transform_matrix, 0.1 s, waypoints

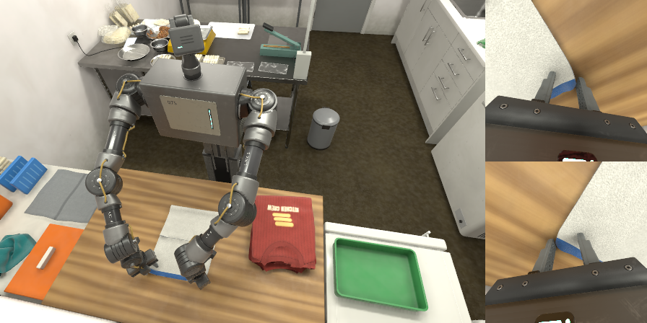R 592 -120 14, -3 3 -100, -74 67 4, 41. L 577 108 14, -3 -3 -100, 67 74 -4, 39. Base. Camera 771 368 1143, -58 -16 -79, -23 97 -3
right matrix: -0.669 -0.743 -0.027 0.592 -0.744 0.668 0.030 -0.120 -0.004 0.040 -0.999 0.014; gripper: 0.041
left matrix: -0.741 0.670 -0.033 0.577 0.671 0.741 -0.030 0.108 0.004 -0.044 -0.999 0.014; gripper: 0.039
base: 0.000 0.000 0.000

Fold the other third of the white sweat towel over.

right matrix: -0.667 -0.744 -0.023 0.589 -0.745 0.667 0.023 -0.117 -0.002 0.033 -0.999 0.012; gripper: 0.033
left matrix: -0.738 0.674 -0.021 0.575 0.674 0.738 -0.025 0.106 -0.002 -0.033 -0.999 0.012; gripper: 0.033
base: 0.001 0.000 0.000
